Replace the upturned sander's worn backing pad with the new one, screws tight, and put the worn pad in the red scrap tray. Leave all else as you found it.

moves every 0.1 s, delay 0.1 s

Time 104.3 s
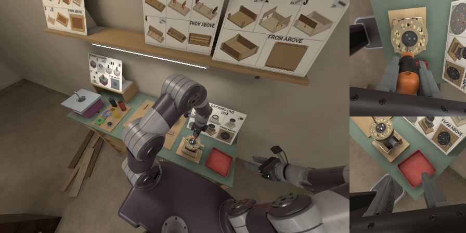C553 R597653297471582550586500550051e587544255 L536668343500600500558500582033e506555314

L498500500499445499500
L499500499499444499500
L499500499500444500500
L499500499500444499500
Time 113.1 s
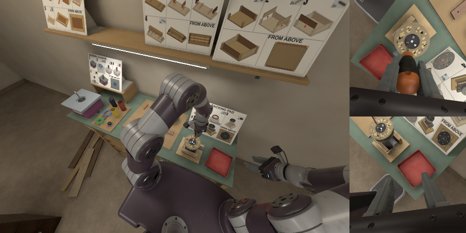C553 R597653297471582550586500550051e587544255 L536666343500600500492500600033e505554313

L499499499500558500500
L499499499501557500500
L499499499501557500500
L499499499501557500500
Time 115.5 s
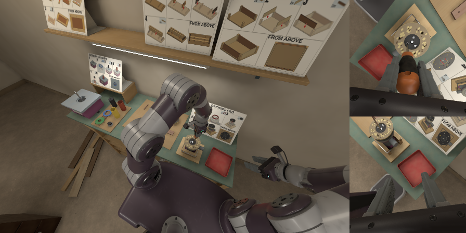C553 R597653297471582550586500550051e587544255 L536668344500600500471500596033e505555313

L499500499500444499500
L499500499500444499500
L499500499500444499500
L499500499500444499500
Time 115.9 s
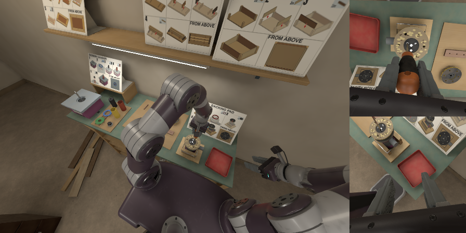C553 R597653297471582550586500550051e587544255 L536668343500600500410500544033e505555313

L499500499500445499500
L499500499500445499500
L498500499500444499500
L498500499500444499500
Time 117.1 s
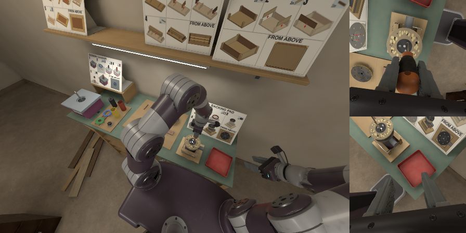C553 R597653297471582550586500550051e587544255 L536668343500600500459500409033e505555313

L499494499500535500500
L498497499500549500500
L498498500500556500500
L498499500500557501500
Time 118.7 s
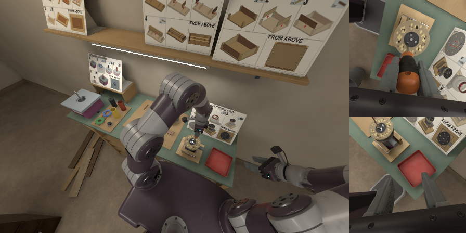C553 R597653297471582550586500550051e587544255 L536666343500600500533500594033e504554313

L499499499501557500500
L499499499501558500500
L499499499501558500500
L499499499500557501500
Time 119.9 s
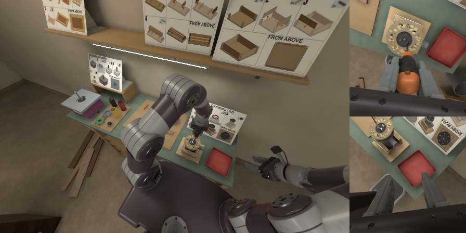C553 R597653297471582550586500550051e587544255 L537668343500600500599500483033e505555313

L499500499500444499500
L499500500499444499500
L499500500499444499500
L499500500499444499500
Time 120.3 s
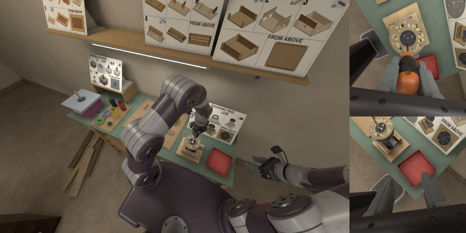C553 R597653297471582550586500550051e587544255 L536668344500600500580500560033e505555313

L499500499500444499500
L498500499500444499500
L498500499500444499500
L499500500499444499500
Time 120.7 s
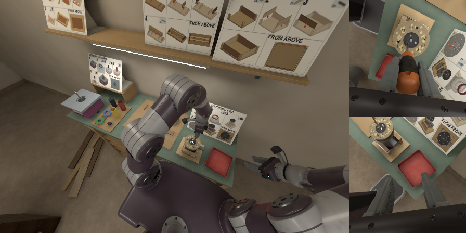C553 R597653297471582550586500550051e587544255 L536668344500600501511499599033e505555313

L499500500499445499500
L499500499500445499500
L499500499500444499500
L499500499500444499500
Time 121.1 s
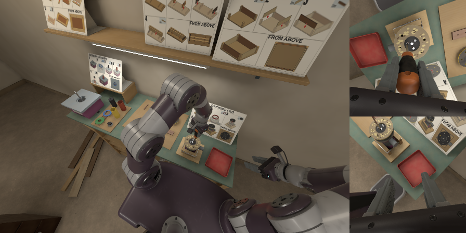C553 R597653297471582550586500550051e587544255 L536668343499600500436499577033e505555313

L499500499500444499500
L499500499500445499500
L499500500500444499500
L499500500500444499500
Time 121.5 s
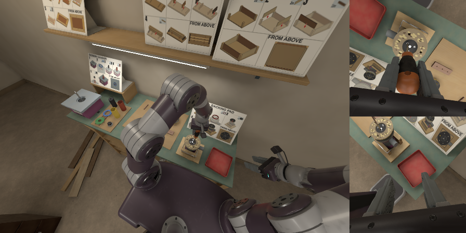C553 R597653297471582550586500550051e587544255 L536668343499600500400499506033e505555313

L499500499500444499500
L498500499500444499500
L498500499500444499500
L499500500500448499500
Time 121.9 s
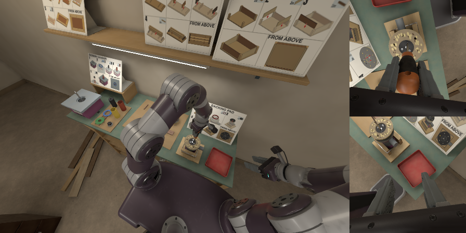C553 R597653297471582550586500550051e587544255 L536668343500600500427500432033e505555313

L499500499500466500500
hold
L499500499500498500500
hold
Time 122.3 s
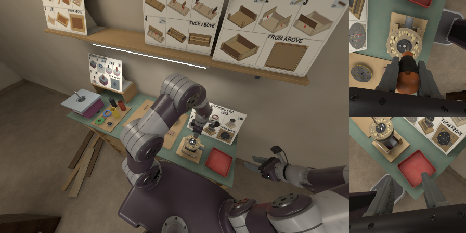C553 R597653297471582550586500550051e587544255 L536668343500600500460500409033e505555313

L498499500500501500500
L498496499500508500500
L499493499500518500500
L499494499501535500500
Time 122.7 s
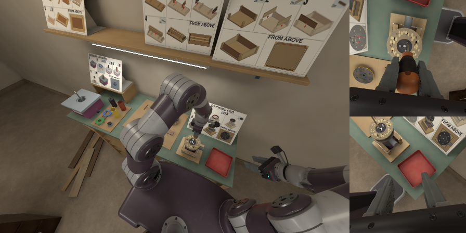C553 R597653297471582550586500550051e587544255 L536667343500600500453500412033e505555313

L498497499500549500500
L498499499500556501500
L498499500500557501500
L498499500500557500500
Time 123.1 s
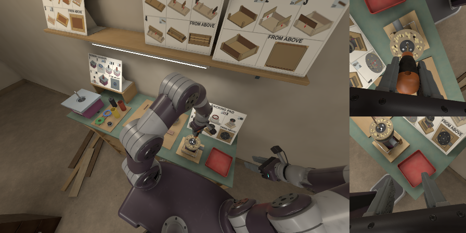C553 R597653297471582550586500550051e587544255 L536666343500600500407500464033e504554312

L498499500500557500500
L498499500501557500500
L499499499501557500500
L499499499500557501500
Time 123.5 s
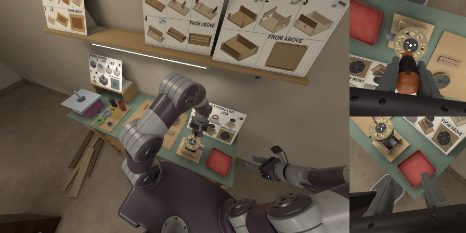C553 R597653297471582550586500550051e587544255 L536666343500600500410500544033e504554312

L499499500500557501500
L499499500501558500500
L499499500501557500500
L499499499501557500500
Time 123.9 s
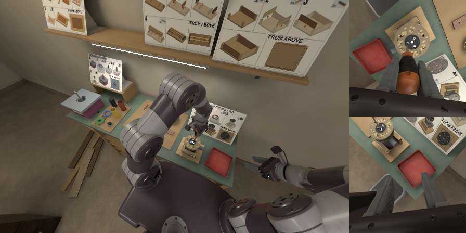C553 R597653297471582550586500550051e587544255 L536666343500600500472500596033e504554313

L499499500500557500500
L499499500500557501500
L499499499501557501500
L500499499501557500500
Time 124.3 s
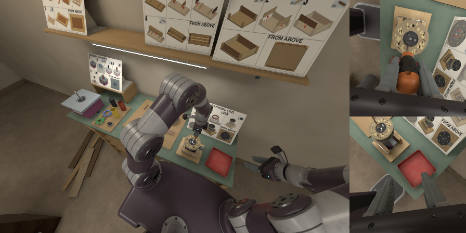C553 R597653297471582550586500550051e587544255 L536666344499600500552500585033e505554313

L499499499500557500500
L499499499500558500500
L499499499501557500500
L499499499501557500500
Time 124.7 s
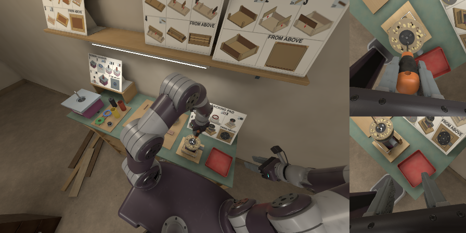C553 R597653297471582550586500550051e587544255 L537666343500600500598500518033e505554313

L499499498500555500500
L499502498500542500500
L499505499500523500500
L498504500500491500500
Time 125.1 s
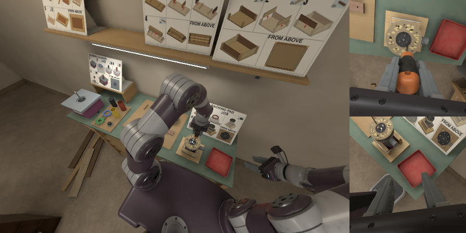C553 R597653297471582550586500550051e587544255 L537667343500600500588500452033e505554313

L498501500500462499500
L498500500500447499500
L499500500500444499500
L499500500500444499500
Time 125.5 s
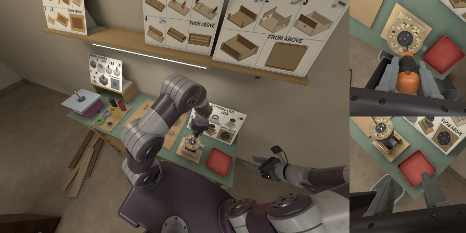C553 R597653297471582550586500550051e587544255 L537668344500600500600500504033e505555313

L499500500500444499500
L499500500500444499500
L499500500499444499500
L499500499499444499500
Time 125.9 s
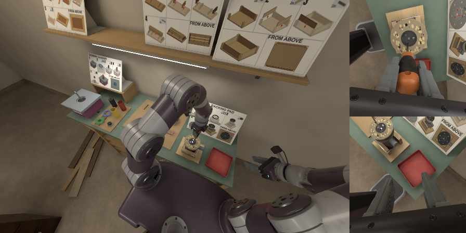C553 R597653297471582550586500550051e587544255 L536668344500600500566500575033e505555313

L499500499500444499500
L499500499500444499500
L498500499499444499500
L498500499499444499500
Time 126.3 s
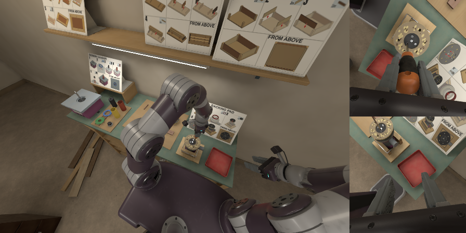C553 R597653297471582550586500550051e587544255 L536668344500600500491500600033e505555313

L499500499500444499500
L499500499500444499500
L499500499500444499500
L499500500499444499500
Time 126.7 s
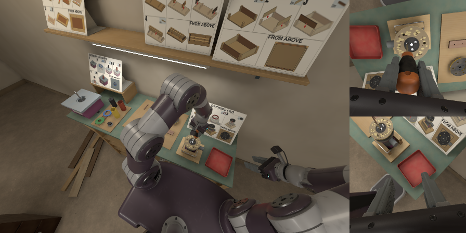C553 R597653297471582550586500550051e587544255 L536667343500600500421499561033e505555313

L499500500499445499500
L499500499500444499500
L499500499500444499500
L499500499500444499500
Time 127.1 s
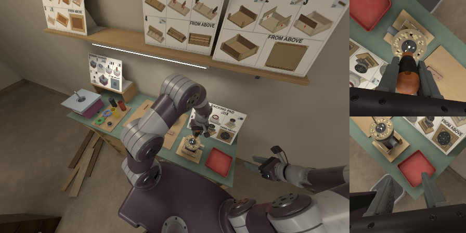C553 R597653297471582550586500550051e587544255 L536667343500600500401500485033e505555313

L499500499500444499500
L499500499500444499500
L499500499500448499500
L499500499500467499500
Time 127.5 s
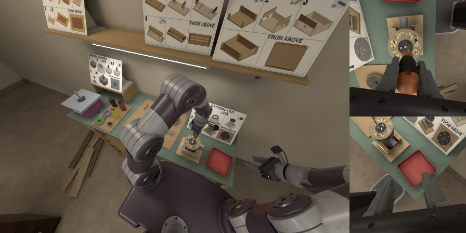C553 R597653297471582550586500550051e587544255 L536667343500600500443500418033e505555313

L499500499500487500500
hold
hold
L499496499500508500500
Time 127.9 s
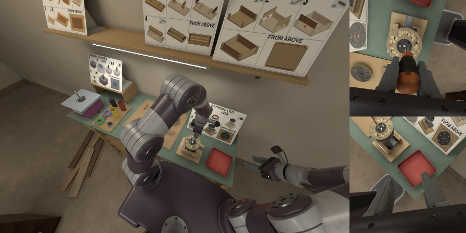C553 R597653297471582550586500550051e587544255 L536667343500600500460500408033e505555313

L499493499500519500500
L498494499500536500500
L498497499500549500500
L498498500500555500500
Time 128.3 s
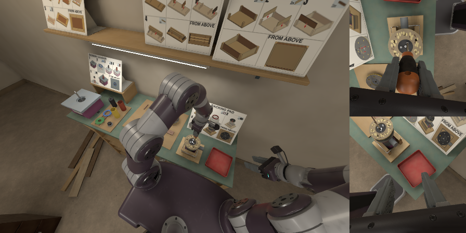C553 R597653297471582550586500550051e587544255 L536666343500600500430500429033e504554312

L498499500500557501500
L498499500500557501500
L499499500501557500500
L499499500501558500500
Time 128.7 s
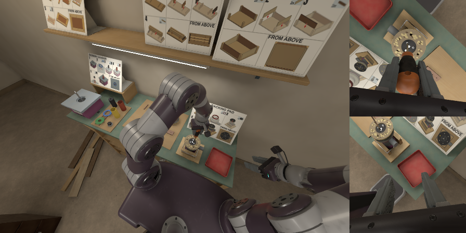C553 R597653297471582550586500550051e587544255 L536666343500600500400500504033e504554312

L498499499500557500500
L498499499500557501500
L498499500501558501500
L499499500501558500500
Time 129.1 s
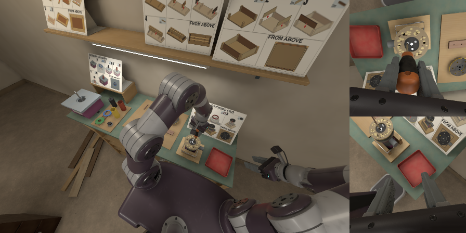C553 R597653297471582550586500550051e587544255 L536666343500600500435500576033e504554312

L499499500500557500500
L499499500500557500500
L499499500501557500500
L500499499501557500500
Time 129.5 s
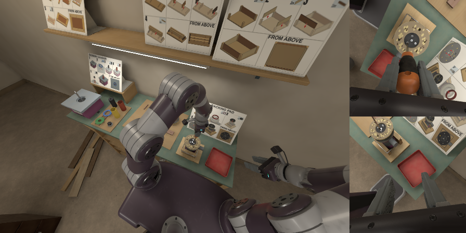C553 R597653297471582550586500550051e587544255 L536666344500600500513500599033e504554313

L500499499501557501500
L499499499501557501500
L499499499500558500500
L499499499500557500500
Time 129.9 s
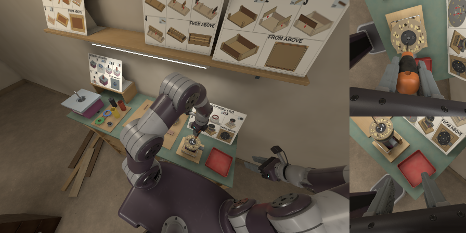C553 R597653297471582550586500550051e587544255 L536666344500600500582500557033e505554312

L499499499501558500500
L499499499501558500500
L499499498500555500500
L499502498500542500500
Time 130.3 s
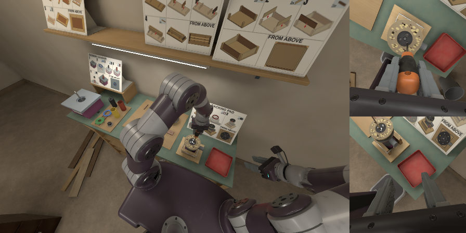C553 R597653297471582550586500550051e587544255 L537666343500600500597500477033e505554312

L499505499500523500500
L498504500500490500500
L498501500500461499500
L498500500500446499500
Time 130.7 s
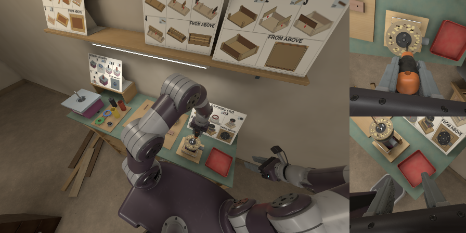C553 R597653297471582550586500550051e587544255 L537667343500600500594500465033e505555313

L499500500500443499500
L499500500500442500500
L499500500500443500500
L499500500499443499500
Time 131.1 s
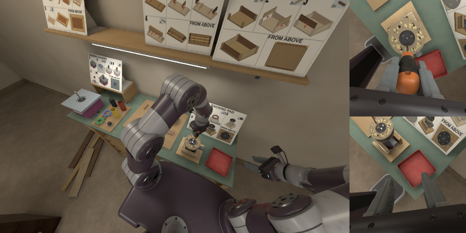C553 R597653297471582550586500550051e587544255 L537667344500600500589500545033e505555313

L498500500500443499500
L498500499500442499500
L498500499500442499500
L499500499500442499500
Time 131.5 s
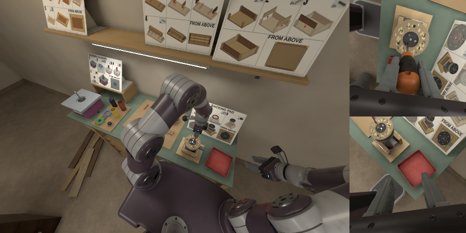C553 R597653297471582550586500550051e587544255 L536667344500600500526500596033e505555313

L499500499499443499500
L499500500499443499500
L498500500499443499500
L499500499500443499500
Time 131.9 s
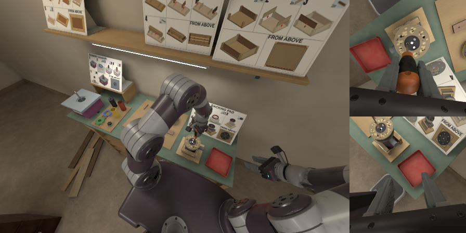C553 R597653297471582550586500550051e587544255 L536667344500600500447500585033e505555313

L499500498500443499500
L499500499500443499500
L499500499500443499500
L499500499499442499500
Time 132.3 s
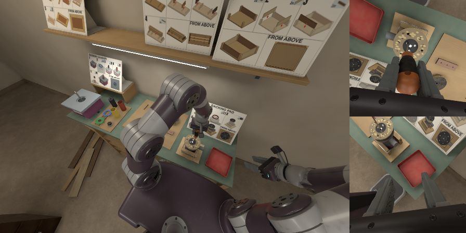C553 R597653297471582550586500550051e587544255 L536667343500600500402500518033e505555313

L499500499500442499500
L499500499500443499500
L499500499500443499500
L499500499500442499500
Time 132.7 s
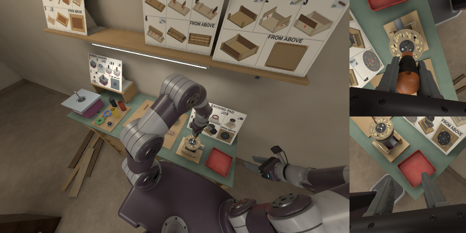C553 R597653297471582550586500550051e587544255 L536667343500600500421500439033e505555313

L499500499499443499500
L499500499499444499500
L499500500500443499500
L499500499500442500500
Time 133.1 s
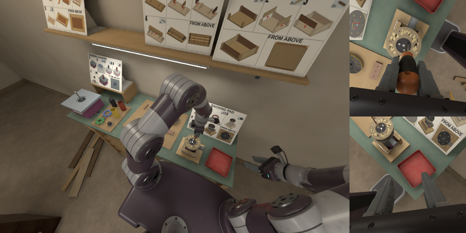C553 R597653297471582550586500550051e587544255 L536667343500600500491500400033e505555313

L500500499500446500500
L499500499500466500500
L499500499500487499500
hold
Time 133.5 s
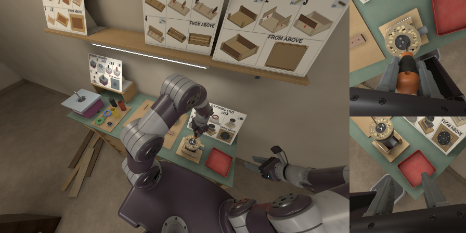C553 R597653297471582550586500550051e587544255 L536667343500600501551501414033e505555313

hold
L499498500499503500500
L499495500500506500500
L499494500500507500500
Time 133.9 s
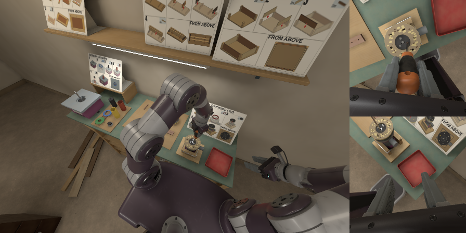C553 R597653297471582550586500550051e587544255 L537667343500600500549500413033e505555313

L498494499500509500500
L498496499500517500500
L498497499500527500500
L497499500500541500500
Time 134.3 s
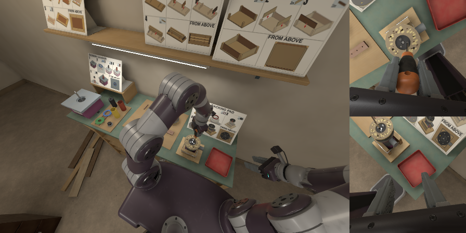C553 R597653297471582550586500550051e587543255 L536665343500600500530500405033e504554312

L496499501500553500500
L496499500501559500500
L497499500501559500500
L497499500500559501500
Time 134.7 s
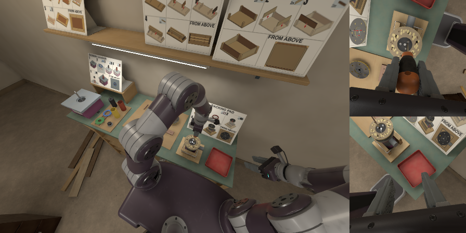C553 R597653297471582550586500550051e587544255 L535665343500600500457501410033e504553312

L496499500500560501500
L496499500500559500500
L496499501500559500500
L496499501501560501500
